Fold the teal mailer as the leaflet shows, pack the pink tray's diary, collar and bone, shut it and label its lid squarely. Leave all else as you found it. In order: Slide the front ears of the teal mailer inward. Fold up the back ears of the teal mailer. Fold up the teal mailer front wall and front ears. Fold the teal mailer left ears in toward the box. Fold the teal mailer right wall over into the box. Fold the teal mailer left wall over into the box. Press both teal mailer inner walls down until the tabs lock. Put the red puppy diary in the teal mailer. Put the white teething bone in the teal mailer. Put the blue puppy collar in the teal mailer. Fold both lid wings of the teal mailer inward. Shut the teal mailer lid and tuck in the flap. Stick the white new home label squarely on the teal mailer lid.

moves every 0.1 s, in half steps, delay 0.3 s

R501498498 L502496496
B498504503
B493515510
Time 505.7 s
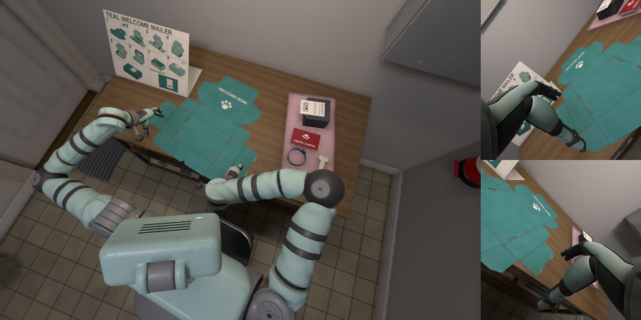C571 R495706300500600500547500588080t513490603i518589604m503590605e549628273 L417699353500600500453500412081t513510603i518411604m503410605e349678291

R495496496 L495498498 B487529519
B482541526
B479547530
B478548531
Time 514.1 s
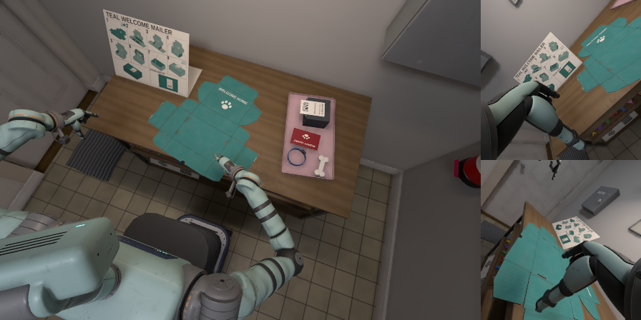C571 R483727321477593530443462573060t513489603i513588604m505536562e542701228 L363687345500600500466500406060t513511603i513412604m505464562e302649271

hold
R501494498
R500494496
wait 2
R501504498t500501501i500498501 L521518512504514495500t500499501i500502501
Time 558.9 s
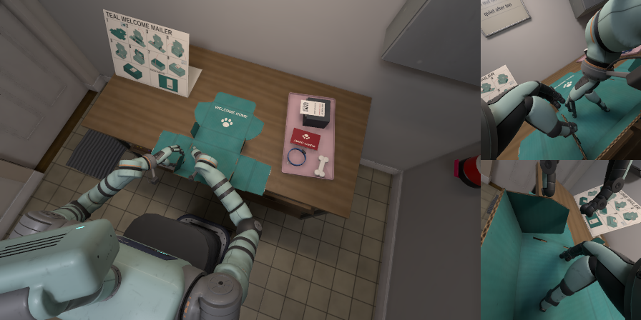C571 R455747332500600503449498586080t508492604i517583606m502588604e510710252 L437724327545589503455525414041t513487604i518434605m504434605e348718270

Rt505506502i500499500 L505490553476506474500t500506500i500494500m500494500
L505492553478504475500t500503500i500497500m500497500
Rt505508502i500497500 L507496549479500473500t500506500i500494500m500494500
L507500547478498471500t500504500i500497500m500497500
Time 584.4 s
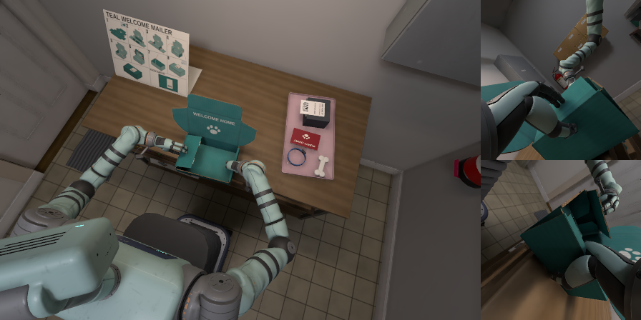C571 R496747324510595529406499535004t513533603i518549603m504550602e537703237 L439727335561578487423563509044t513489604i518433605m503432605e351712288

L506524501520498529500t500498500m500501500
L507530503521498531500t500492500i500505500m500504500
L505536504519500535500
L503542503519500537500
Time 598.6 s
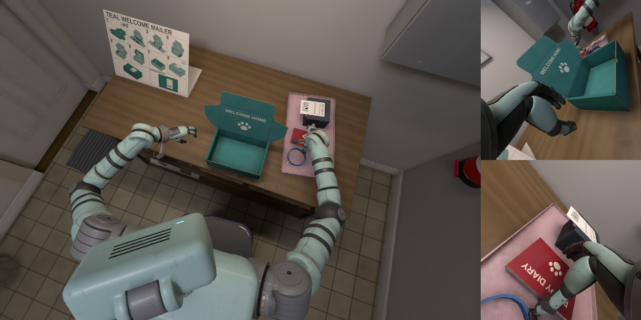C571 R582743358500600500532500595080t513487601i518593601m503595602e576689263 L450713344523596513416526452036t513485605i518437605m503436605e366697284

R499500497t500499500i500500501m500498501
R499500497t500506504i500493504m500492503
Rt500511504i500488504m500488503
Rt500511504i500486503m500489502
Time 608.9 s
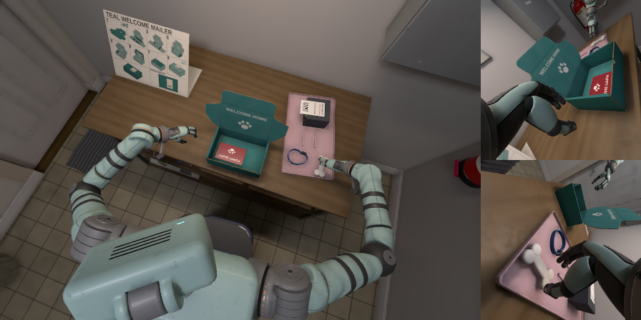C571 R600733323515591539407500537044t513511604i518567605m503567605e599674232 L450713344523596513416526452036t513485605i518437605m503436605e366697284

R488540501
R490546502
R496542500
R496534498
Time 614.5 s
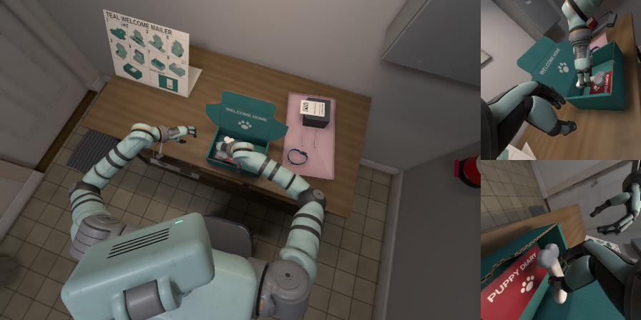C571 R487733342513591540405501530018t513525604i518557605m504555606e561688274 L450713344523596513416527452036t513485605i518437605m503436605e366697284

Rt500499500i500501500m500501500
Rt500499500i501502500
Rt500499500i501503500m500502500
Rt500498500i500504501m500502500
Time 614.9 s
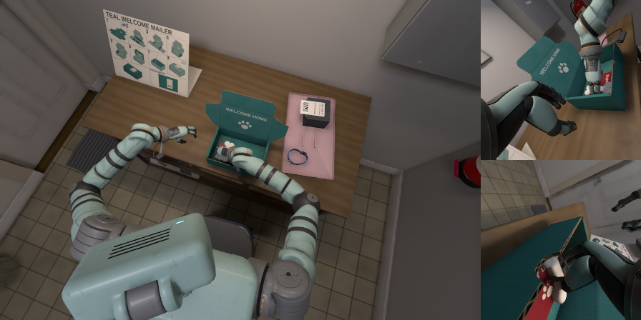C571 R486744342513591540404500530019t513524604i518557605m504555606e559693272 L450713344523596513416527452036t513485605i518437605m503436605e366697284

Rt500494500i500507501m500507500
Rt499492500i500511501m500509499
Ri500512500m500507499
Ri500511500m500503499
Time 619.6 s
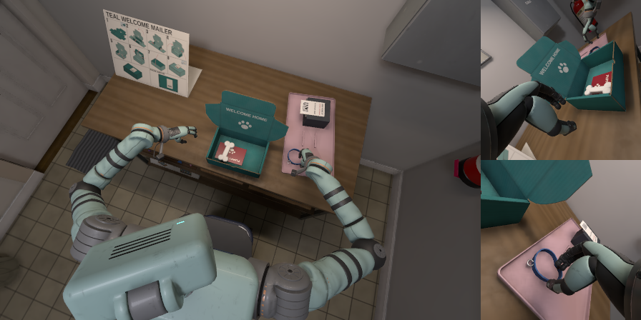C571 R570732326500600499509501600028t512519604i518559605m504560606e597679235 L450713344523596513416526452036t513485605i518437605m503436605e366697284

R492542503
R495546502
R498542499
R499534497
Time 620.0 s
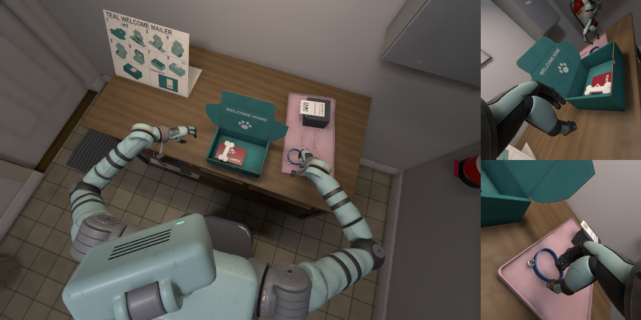C571 R569735326500600499509501600028t512519604i518559605m504560606e596681235 L450713344523596513416527452036t513485605i518437605m503436605e366697284

R499524497
R499512497
hold
hold
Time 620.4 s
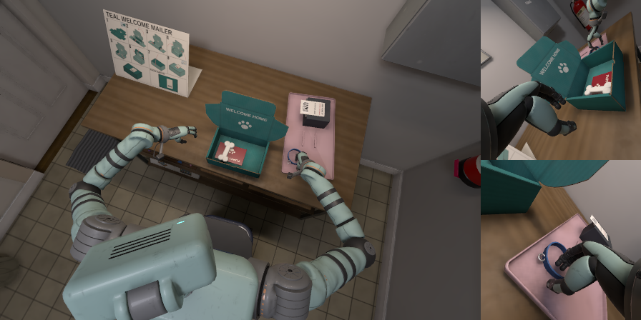C571 R569744327500600499509501600028t512519604i518559605m504560606e593686235 L450713344523596513416526452036t513485605i518437605m503436605e366697284

Rt500503500i500497500m500496500
Rt500505500i500495500m500494500
Ri500495500
Rt500504500i500495500m500494499
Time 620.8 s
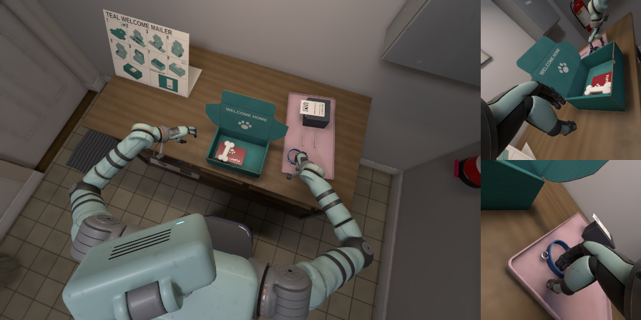C571 R569746327500600500509500600028t512519604i518559605m504560606e592687235 L450713344523596513416526452036t513485605i518437605m503436605e366697284

Rt500504500i500495500m500494499
Ri500495500m500494500
Rt500504500i500495500m500495500
Rt500504500i500495500m500495500
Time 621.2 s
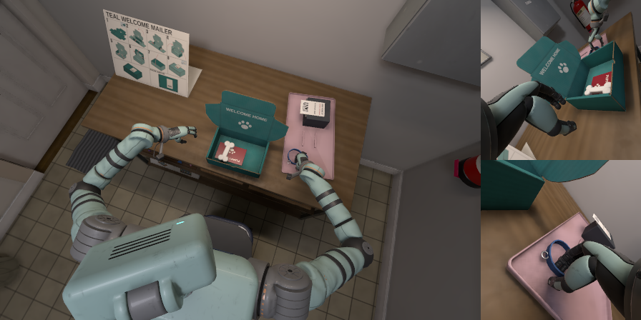C571 R569746327500600500509500600016t513524604i518554605m504553605e592687235 L450713344523596513416527452036t513485605i518437605m503436605e366697284

Rt500504500i500495500m500495500
Rt500504500i500494500m500495500
Rt500504500i500494500m500495500
Rt500505500i500494499m500495500
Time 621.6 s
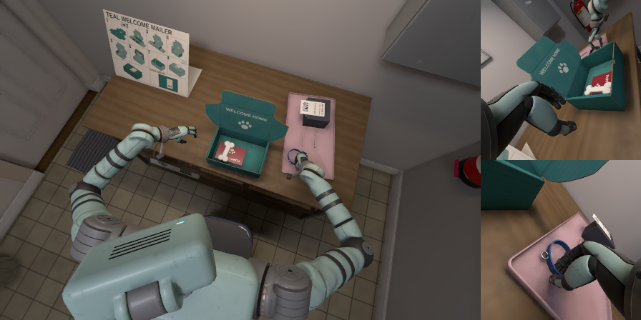C571 R569746327500600500509500600006t513528604i518548606m504547605e592687235 L450713344523596513416527452036t513485605i518437605m503436605e366697284

Rt500505500i500494498m500495500
Rt500506499
Ri499495498m500497498
Rt501513496i498491497m500496497
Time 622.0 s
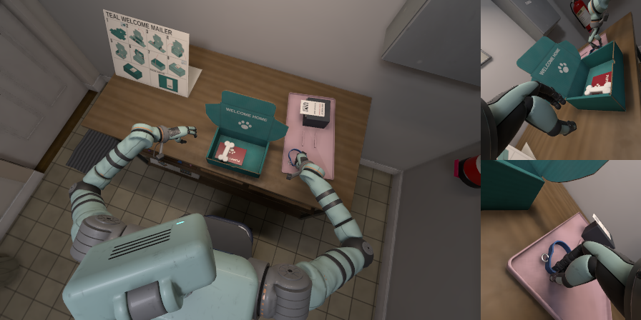C571 R569746327500600500509500600000t513531605i518543606m504542606e592687235 L450713344523596513416527452036t513485605i518437605m503436605e366697284

Rt502519493i498488495m500494496
Rt502520492i498487494m501493496
Ri499487494
hold
Rt501521492
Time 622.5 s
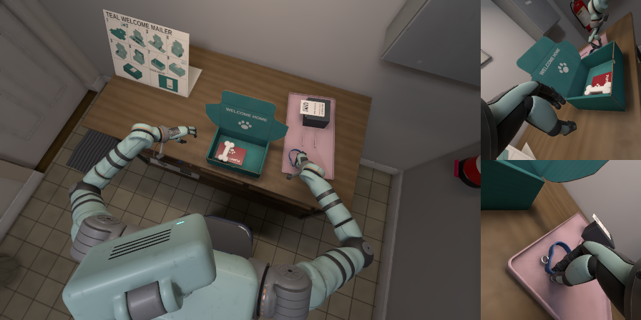C571 R569746327500600500509500600000t512531606i517541605m503540605e592687235 L450713344523596513416527452036t513485605i518437605m503436605e366697284

hold
Rt502520492
hold
hold
R500468500
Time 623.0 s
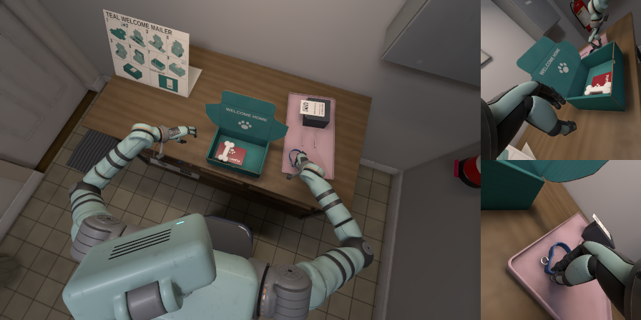C571 R569746327500600500509500600000t513532605i518541605m505540605e592687235 L450713344523596513416527452036t513485605i518437605m503436605e366697284

R499436502
R499414506
R500402511
R496396509
R486398502
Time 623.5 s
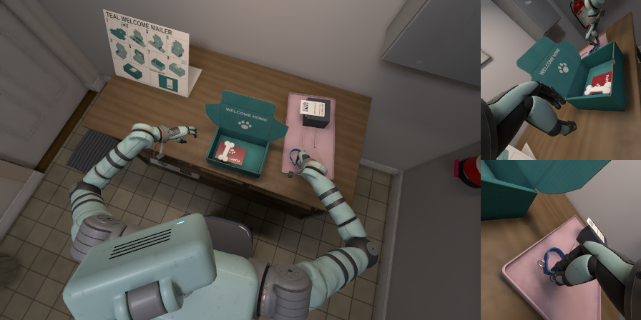C571 R569737327500600500509500600000t513532605i518541605m505540605e594684235 L450713344523596513416526452036t513485605i518437605m503436605e366697284

R466410483
R446422463
R433434455
R422444459
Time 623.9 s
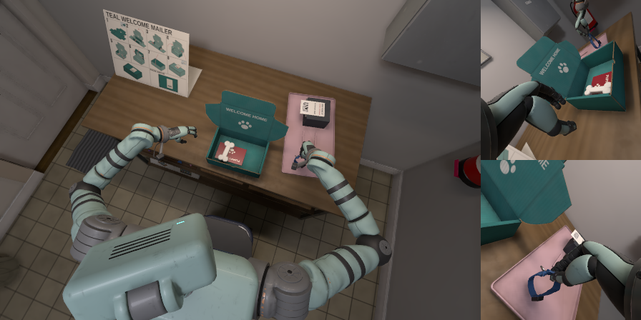C571 R566716328500600500509500600000t513532605i518541605m505540605e598674238 L450713344523596513416526452036t513485605i518437605m503436605e366697284

R412462485
R406480515
R404494534499500502500
R405498541
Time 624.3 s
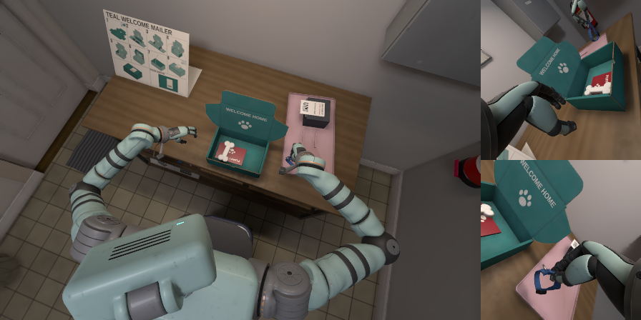C571 R551703320501600500509500600000t513532605i518541605m505540605e599667240 L450713344523596513416527452036t513485605i518437605m503436605e366697284

R407500542
R408502540
R413512538
R424526534
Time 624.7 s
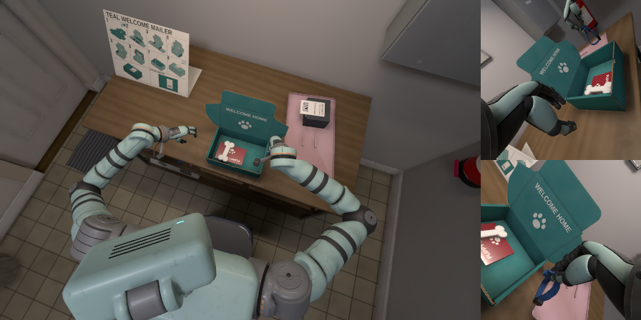C571 R530702328500600499509501600000t513532605i518541605m505540605e590670258 L450713345523596513416526452036t513485605i518437605m503436605e366697284

R452550525
R480570515
R495578506
R500578500
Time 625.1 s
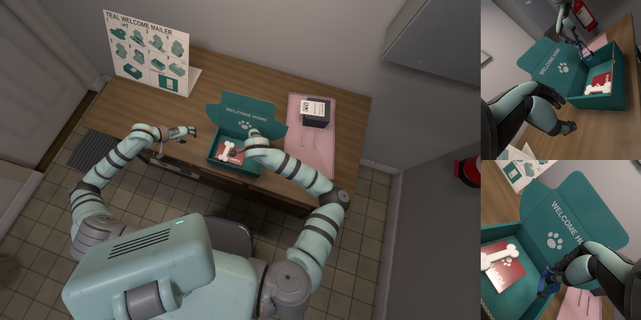C571 R512707337500600499509501600000t513532605i518541605m505540605e575674273 L450713344523596513416527452036t513485605i518437605m503436605e366697284

R500570491
R497560483
R494550475
R492544468
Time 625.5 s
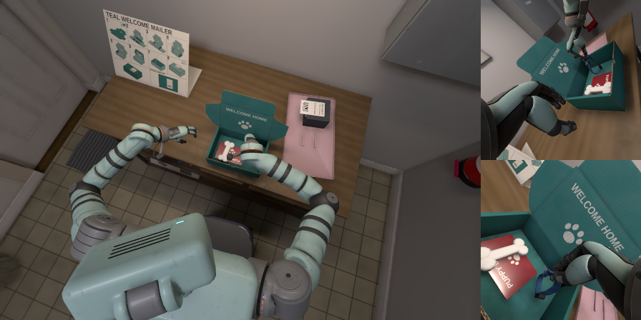C571 R511724338500600499509501600000t513532605i518541605m505540605e570683272 L450713344523596513416527452036t513485605i518437605m503436605e366697284

R491540465
R491538465
R493534471
R494530475
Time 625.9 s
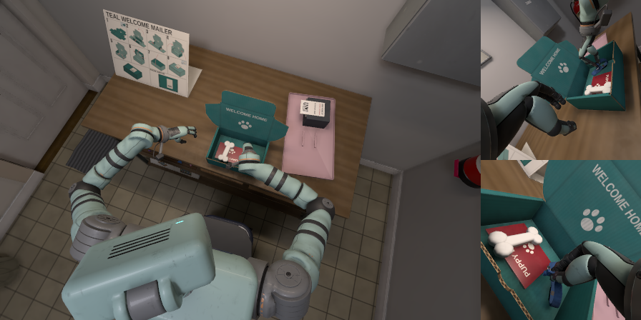C571 R509736333500600500509500600000t513532605i518541605m505540605e569690268 L450713344523596513416527452036t513485605i518437605m503436605e366697284

R496518485t501513495i499494497m499499498
Rt500501498i500506500m499509500
Rt500492499i500512501m499516501
Rt500490500i499513500m500514500
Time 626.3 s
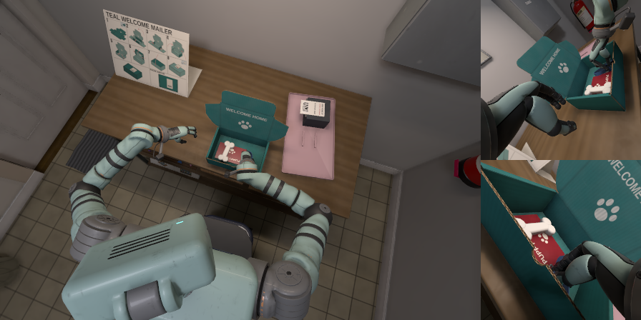C571 R507743327500600500509500600000t513532605i518541605m505540605e568695263 L450713344523596513416527452036t513485605i518437605m503436605e366697284

Rt500490500i499512500
Rt500495501i499506500m500503500
Rt500499500i500502500
hold
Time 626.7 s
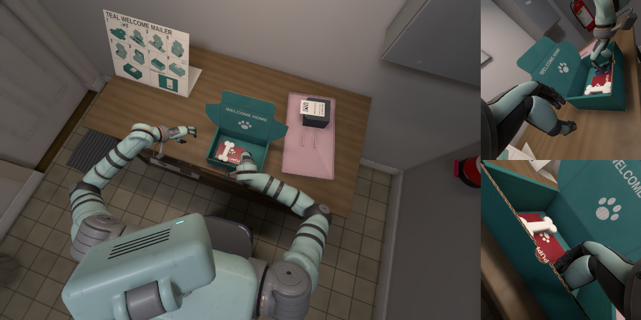C571 R507744327500600500509500600015t512525604i518552605m504554605e568696263 L450713344523596513416527452036t513485605i518437605m503436605e366697284

hold
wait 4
R502494496
R502478496
R503458499
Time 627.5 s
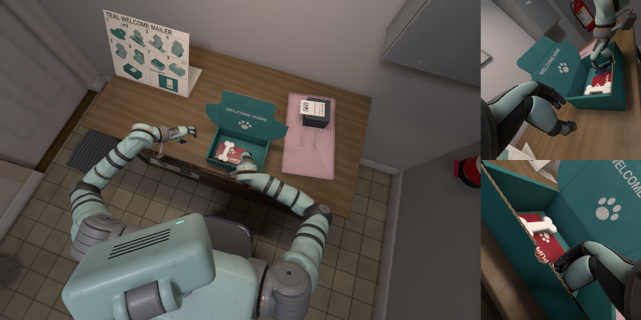C571 R507743327500600500509500600020t512523604i518556605m504556605e568696263 L450713344523596513416527452036t513485605i518437605m503436605e366697284

R509442504
R516432507e517466516
R522426510e520460518
R520428509e518462514
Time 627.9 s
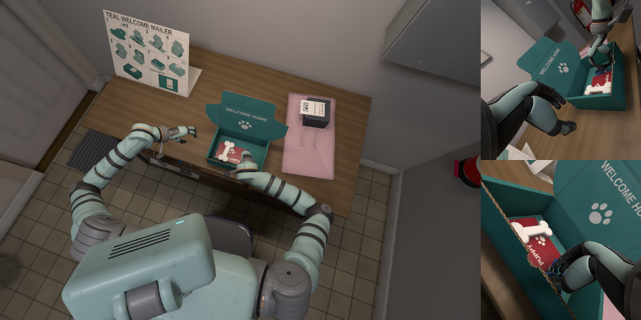C571 R508739327500600500509500600020t512523604i518556605m504556605e569694264 L450713344523596513416527452036t513485605i518437605m503436605e366697284

R513454506 Le506506501
hold
hold
hold
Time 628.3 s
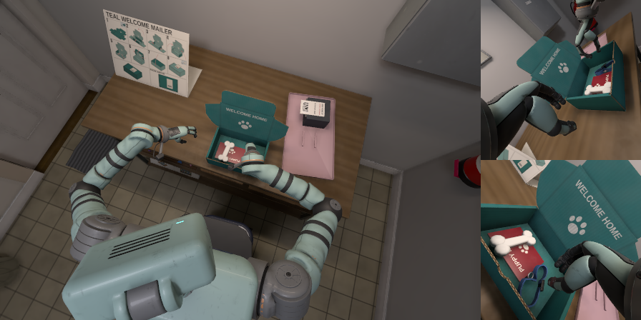C571 R512723330500600500509500600020t512523604i518556605m504556605e573687267 L450713344523596513416527452036t513485605i518437605m503436605e366697284

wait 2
R503498497
hold
R502498496
hold
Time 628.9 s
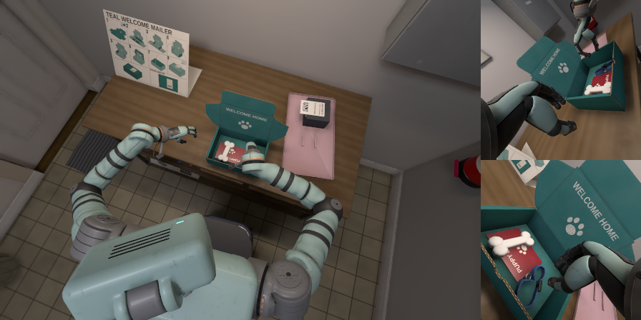C571 R512722330500600500509500600020t512523604i518556605m504556605e574686267 L450713344523596513416527452036t513485605i518437605m503436605e367697284

hold
R530484496504506511500t500498500i500502500m500503500 L503490512491490491500t500498500i500502500m500502500
R557472495509512524500t500494500i500506500m500506500 L505484528481480483500t500495500i500503500m500501500
R568468495509514528500 L507482534480476480500t500499500i500502500m500502500
R568468495509512528500 L507482534480476480500
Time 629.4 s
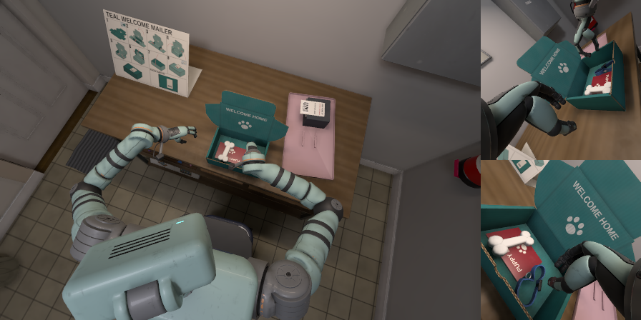C571 R513722330499600500509500600020t512523604i518556605m504556605e574686267 L450713345524596512417527451036t513485605i518437605m503436605e367697284

R566470494509512528500 L505482533478476479500
R564470494509514528500 L503484532480476480500
R563468495510514526500 L502482534480476480500
R563468495510514526500 L503482532481478478500
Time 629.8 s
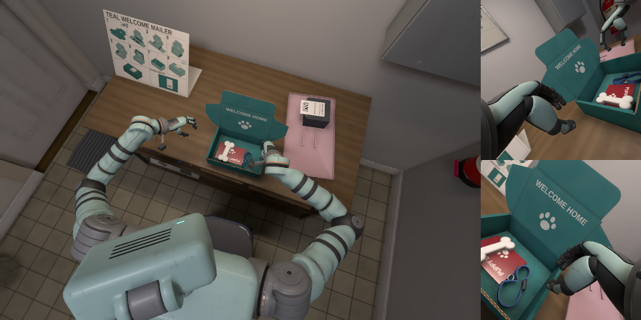C571 R527716329478597508520496598031t512518604i518561605m504561606e586683255 L452709352537593502431529433032t513483605i518439605m504438605e370698287

R563470495509514528500 L503484532480478480500
R566470494509514528500 L503484532480476480500
R565470496510512526500 L503484532480476480500e524508511
R560472498510512526500 L503484532480476480500
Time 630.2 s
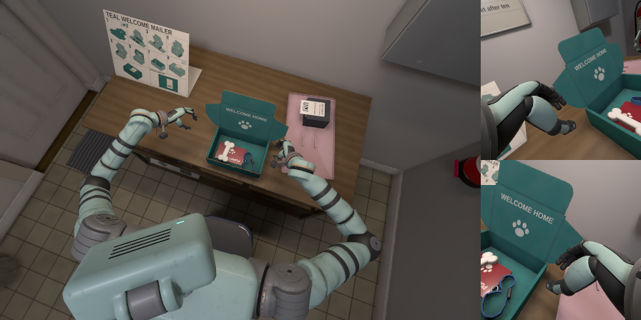C571 R540709329460590518531495595032t512517604i518562605m504562606e595680241 L453706360552586495449526418032t513483605i518439605m504439605e373698289

R545478518510512526500 L503484532480476480500
R529484539508512526500 L503484532480476480500
R523486547507512523500 L502484534480476480500
R522486549507512523500 L503486532480476480500
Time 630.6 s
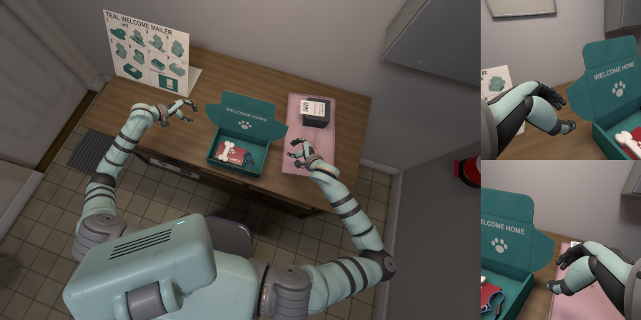C571 R554703330444578529541495591032t512517604i518562605m504562606e600675228 L454703367565576493468518407032t513483605i518439605m504439605e377699292

R520484548509512524500 L504484530480476480500
R520486544508512521500 L503484528482478481500
R513490525505508513500 L502490516488486488500
hold
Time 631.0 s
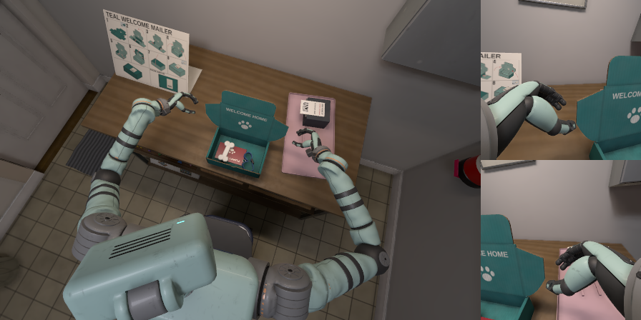C571 R559700341434564538549499587032t512517604i518562605m504562606e598678232 L455699375577564494488506401032t513483605i518439605m504439605e381699295

hold
hold
hold
L499496497
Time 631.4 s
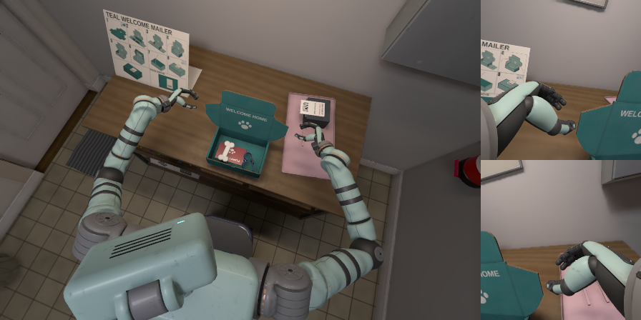C571 R561698346430557543553501585032t512517604i518562605m504562606e596681235 L456698379582558496496499400032t513483605i518439605m504439605e383699297

R496496498
L497496497
hold
hold
hold
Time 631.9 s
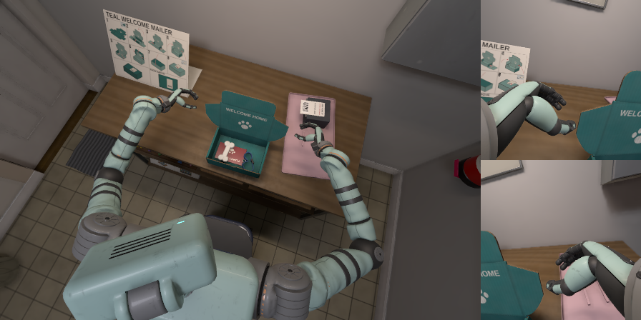C571 R561698346430557543553501585032t512517604i518562605m504562606e596681235 L456698378582558497496499400032t513483605i518439605m504439605e383699297

L504504480510512502500t500499500i500501500
L509510460520526504500t500495499i500504499m500501500
L509510451522530505500t500498500i500502500m500502500
L509510449521530507500t500498500m500501500
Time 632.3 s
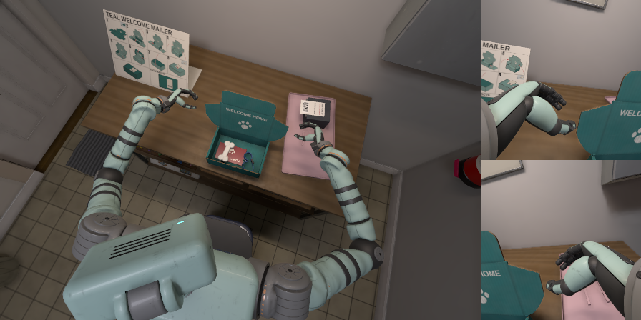C571 R561698346430557543553501585032t512517604i518562605m504562606e596681235 L456698378581558496495501400032t513483605i518439605m504439605e383699297

L511512450521532507500t500495499i500503499m500502499
L510512452521532507500t501500500i499500500m500500501e500514485
L512512453521530507500t500496500i500503500m500501500
L517510453521530507500t500501501i500500501
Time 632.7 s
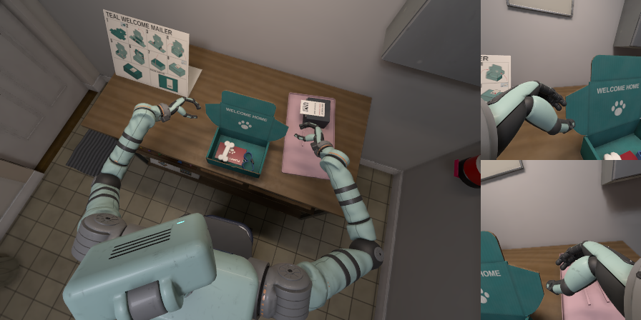C571 R561698346430557543553501585032t512517604i518562605m504562606e596681235 L458701367576563489473516405028t513480604i518441605m504440605e380701292

L522512455521532507500t500498500i500501500
L529514458522532505500t500501500i500499500m500502500
L539514462521530507500
L546516466521530507500m500501500
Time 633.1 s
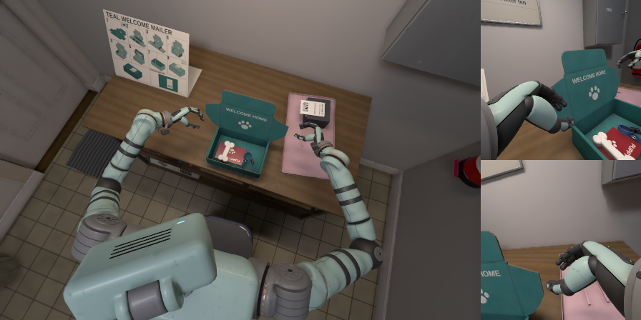C571 R561698346430557543553501585032t512517604i518562605m504562606e596681235 L461704358570569483453527416023t513478604i518443605m504441605e380704289

L551516468521532507500
L552516466521532507500
L552514466521530507500
L552516466521530507500e543506512
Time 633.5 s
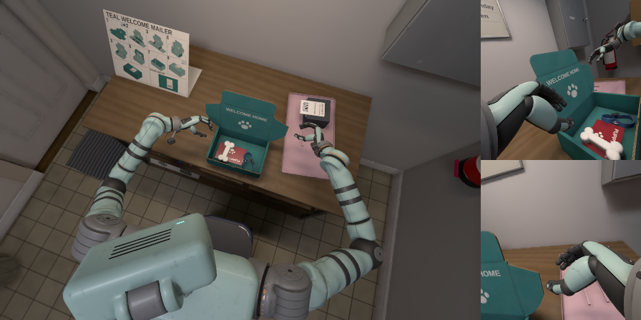C571 R561698346431557543553501585032t512517604i518562605m504562606e596681235 L470709349561577479432538438024t513479604i518442605m504442605e384706289

L552516466521530507500
L552516466521530507500
L552516466521530507500
L552516466522530505500
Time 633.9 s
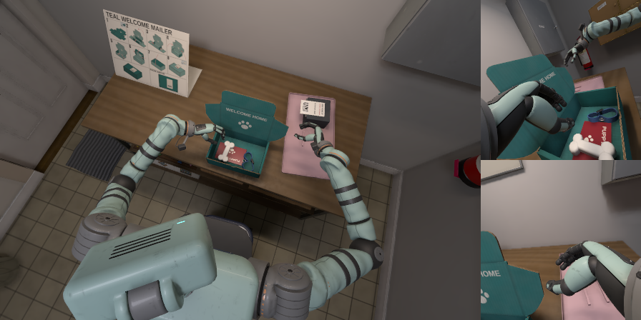C571 R561698346431557543553501585032t512517604i518562605m504562606e596681235 L482713342551583479417542462024t513479604i518442605m504442605e392707292

L552516466522530505500
L552514466521530507500
L550516466523530508500
L550520466521528507500
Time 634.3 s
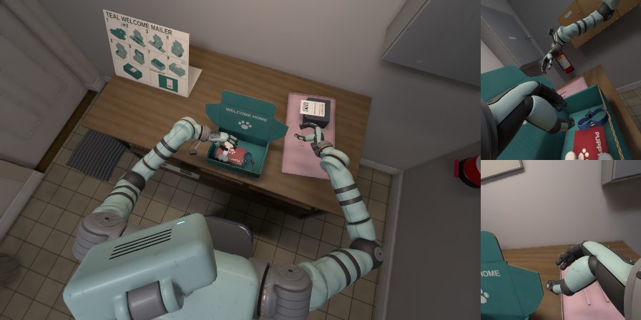C571 R561698346431557543553501585032t512517604i518562605m504562606e596681235 L494718335543589483410541489024t513479604i518442605m504442605e400707295

L552532466519526506500
L551546470515522505500
L542554475510512502500e548516482
L532558482e537518477
